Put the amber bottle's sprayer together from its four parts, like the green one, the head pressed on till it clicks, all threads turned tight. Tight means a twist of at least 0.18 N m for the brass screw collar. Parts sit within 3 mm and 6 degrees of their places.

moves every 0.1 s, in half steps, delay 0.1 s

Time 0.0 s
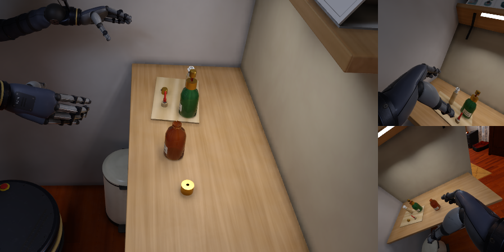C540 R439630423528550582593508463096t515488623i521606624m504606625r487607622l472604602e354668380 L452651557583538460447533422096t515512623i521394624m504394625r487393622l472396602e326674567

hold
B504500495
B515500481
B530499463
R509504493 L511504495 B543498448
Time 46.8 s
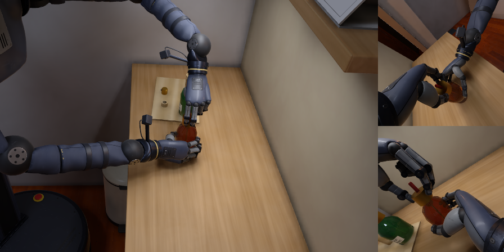C540 R518700470535534587593500463059t515510624i521582625m504584625r488584621l472580610e411662402 L518678470500600500503500600031t516477624i524431625m506431626r490457556l478458551e470613550

Lt500501500i500498500m500498500
L500498500502498498500t500502500i500497500m500497500
L500500500502476500500t500503500i500497500m500496500
L500500500500446500500t500507500i500494500m500493500r500501502l500501502e486476536
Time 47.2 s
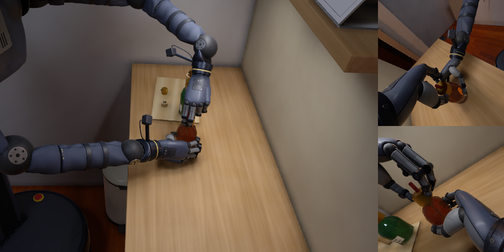C540 R518700470535534587593500463059t515510624i521582625m504584625r488584621l472580610e411661402 L518678470500600500514500599036t516479624i524428626m506428626r490457556l478458551e471615548

L498500502500426500500t499505500r500501504l500501503
L498498500500426498500t499502500r500503505l501502506
L498498498500432500500r500501506l501501503
L500498498500438500500i499500500e497468508
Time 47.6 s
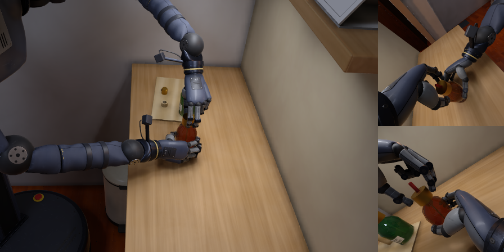C540 R518700470535534587593500463059t515510624i521582625m504584625r488584621l472580610e411661402 L518678470500600501463499593047t515484624i524422626m506422626r490460561l478460555e468608556

L500500498500438500500m500501500r500499503l500500502
L498500498500434500500r500500502
L498500500500432500500r500500502
L500498500500430498500m500500499l500500502e508506485
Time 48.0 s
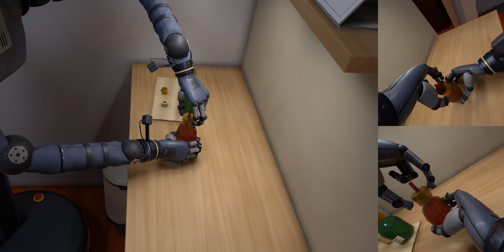C540 R518700470535534587593500463059t515510624i521582625m504584625r488584621l472580610e412661402 L518678470499600501430499571047t515484624i523422626m506422626r490459565l478460557e468605556

L502500498500418498500
L502500498500402500500l501500501e526512447
L502500498500390500500l501501501
L500500498502386500500e533512409
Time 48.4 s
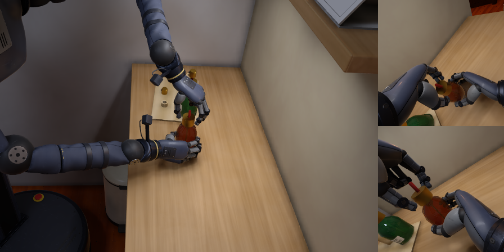C540 R518700470535534587593500463059t515510624i521582625m504584625r488584621l472580610e411661402 L518678470500600500402500519047t515484624i523422626m506422625r490459566l478460559e471607549

L498502498502386500500
L500500498502386500500
L500500498502384502500e516522399
L498500498500384502500e511514404
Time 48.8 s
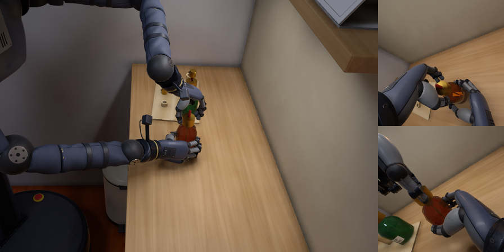C540 R518700470535534587593500463059t515510624i521582625m504584625r488584621l472580610e412661402 L518678470501600499420500440047t515484624i523422626m506422625r490459566l479461560e477611531

L496502498500386502500e507498407
L496502500502388504500t500498500i500502500m500501500e503476409
L500498500502418502500t500490500i500510500m500509500e500474434
L502496498500462500500t500488500i500512500m500511500
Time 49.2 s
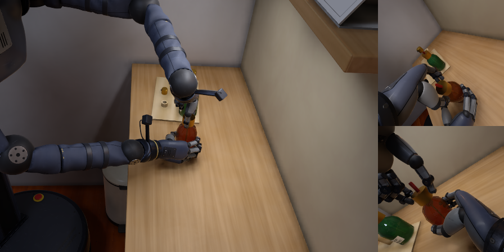C540 R518700470535534587593500463059t515510624i521582625m504584625r488584621l472580610e411661402 L518678470500600500491500400046t515484624i523423626m506422625r490459566l479461560e478611511

L500498500500490500500t500489500i500508500m500511500
Lt500499499i500502499m501500500
Lt501491497i499505498m500502498r500500499l500500499
Lt502483495i499508497m500506497r500500497l501500497
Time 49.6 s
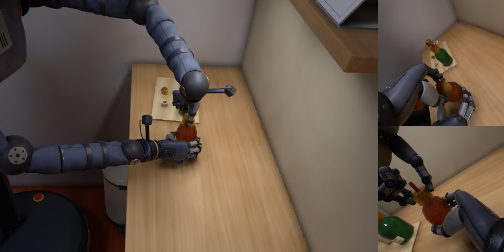C540 R518700470535534587593500463059t515510624i521582625m504584625r488584621l472580610e411661402 L518678470500600500508500400034t514479625i524430626m506430626r490459566l479461560e478609507

Lt502480495i499510498m499508497
Lr500500497l501500497
Lr500500497l501500497
Lt502482496i499511498
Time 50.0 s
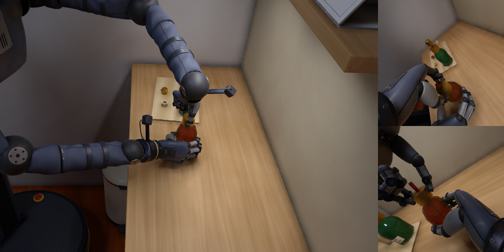C540 R518700470535534587593500463059t515510624i521582625m504584625r488584621l472580610e411661402 L518678469500600500508500400032t515477624i524430626m506430625r490460563l479461557e478609507

Lr500500497l500500498
hold
Lr500499497l500499498
L498498500
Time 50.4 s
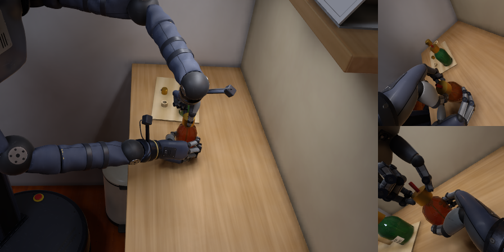C540 R518700470535534587593500463059t515510624i521582625m504584625r488584621l472580610e411661402 L518678469500600500508500400032t515477624i524430626m506430625r490460559l479461554e478609507

hold
Lr499499498l500499499
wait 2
L500498500498546500500i498511497r500498499l500499499
L500498500498594500500e505468558
L498498502500614500500
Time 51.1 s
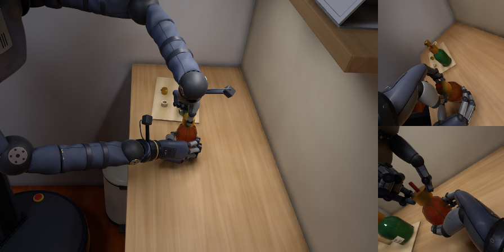C540 R519700470535534587593500463059t516510624i521582625m504584625r488584621l472580610e411661402 L518678469500600500496500400032t515477624i524430626m506430625r490458556l478459551e478609510

L498498500500614500500
L498498500500614500500e492470586
L498498500500614500500
L498500500500616500500e479476593
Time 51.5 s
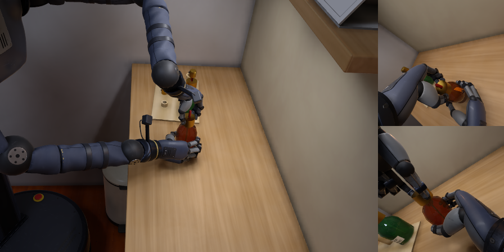C540 R518699470535534587593500463059t516510624i521582625m504584625r488584621l472580610e411661402 L518678469500600500423500437032t515477624i524430626m506430625r490457556l478458551e478602526

L498500500498614500500
L498498500498612500500
L500500502498608500500e470488572
L500500502498590500500
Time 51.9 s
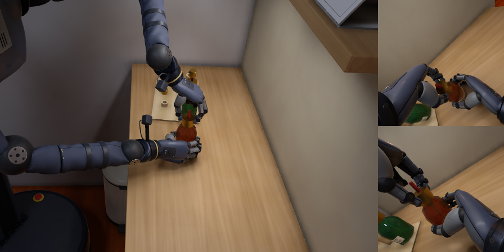C540 R518699470535534587593500463059t515510624i521582625m504584625r488584621l472580610e411661402 L518678469500600501401500515031t515477624i524430626m506430625r490457556l478458551e473599545

L500498500498570500500e488476520
L500500500498558500500
L502500498500554502500
L502498500500552502500
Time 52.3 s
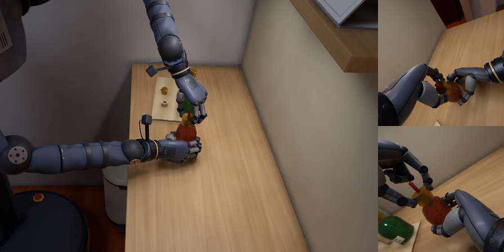C540 R518699470535534587593500463059t515509624i522582625m504584625r488584621l472580610e411661402 L518678469500600500425500566031t515477624i524430626m506430625r490457556l478458551e469594551

L502498500500552500500e497524510
L502500500498550498500e494554521
L500498502498550500500e496562519
L500498500500556500500e498566502
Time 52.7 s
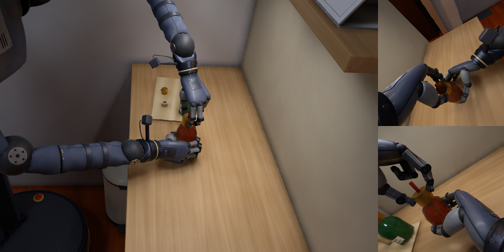C540 R518699470535534587593500463059t515510624i522582625m504584625r488584621l472580610e411661402 L518678469500600500454500589031t515477624i524430626m506430625r490457556l478458551e469598553

L500498498500570500500e503576488
L500498500500580500500e508572469
L498498500498566500500t500491498i499506499m500504499
Lt501500500i500501500m500501500
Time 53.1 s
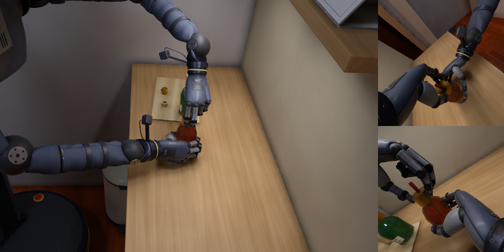C540 R518700470535534587593500463059t515510624i522582625m504584625r488584621l472580610e411661402 L518678470499600500508500600032t515477624i524430626m506430625r490457556l478458551e470615548

Lt500501500i500498500m500499500
L498498500500498498500t500502500i500497500m500497500
L500500500500480498500t500503500i500496500m500496500
Rt503539491 L500500500502450500500t500506500i500493500m500494500r500501502l500501501e488480532
